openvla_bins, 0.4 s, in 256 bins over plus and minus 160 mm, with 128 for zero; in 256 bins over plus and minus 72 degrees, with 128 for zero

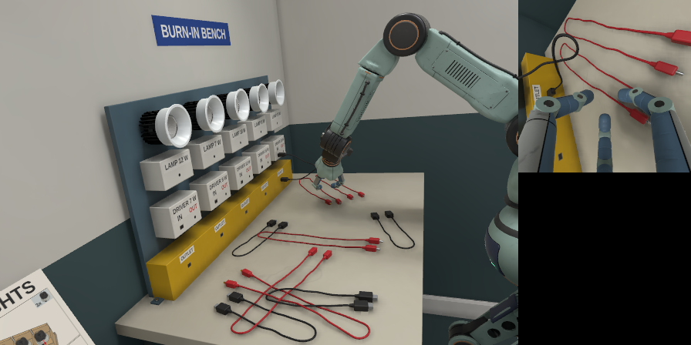R 238 34 1355, 3 50 86, 14 85 -50, 37, tips 0 -25 146, 25 15 147, -22 13 146. Base. Camera 1298, -13 -95 -27

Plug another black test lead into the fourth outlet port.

131 115 114 129 128 129 64 128 128 128 128 128 128 128 128 128 128 128 128
